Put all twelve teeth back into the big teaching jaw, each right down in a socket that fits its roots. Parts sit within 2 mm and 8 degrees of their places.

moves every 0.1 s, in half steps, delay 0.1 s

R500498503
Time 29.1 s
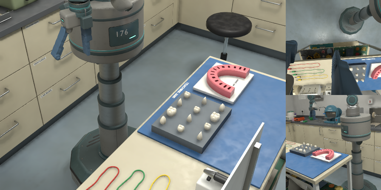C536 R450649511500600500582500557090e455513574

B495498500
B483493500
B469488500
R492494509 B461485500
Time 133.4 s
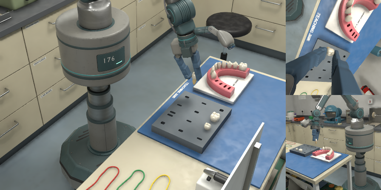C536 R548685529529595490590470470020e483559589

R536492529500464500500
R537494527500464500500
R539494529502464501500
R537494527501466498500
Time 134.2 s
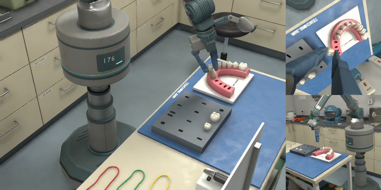C536 R564684541529596506593471521020e491563590

R533500526500466500500
R528502523501472498500
R522502518501478498500
R511500509500488500500
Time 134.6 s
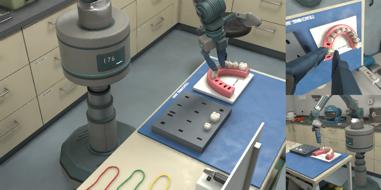C536 R571685546527596512587471541020e496567590

R503498505500496500500
hold
hold
R497498500
hold
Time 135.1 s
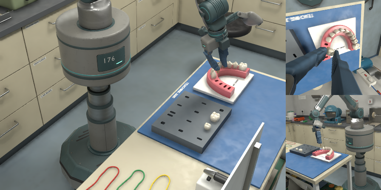C536 R572685546526596513586471542020e496567590

hold
hold
hold
R496496499
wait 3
R499512502500498500500
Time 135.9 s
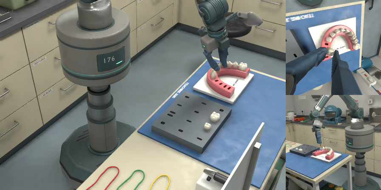C536 R572685546526596513586471542020e496567589

R499528502
R498538499
R498538499
R497536500
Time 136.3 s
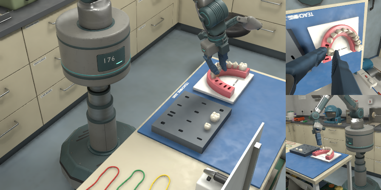C536 R572691546526596513586471543020e499571587

R496530502
R496526502
R497522500
R497516500
